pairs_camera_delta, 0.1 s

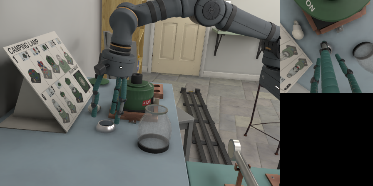R -100 67 847, -20 93 30, 94 10 31, 72. Camera 406, 7 -94 -34

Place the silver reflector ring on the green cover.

position x=-1 y=+9 z=+1 rotation rx=+0.0 ry=+0.2 rz=+0.0
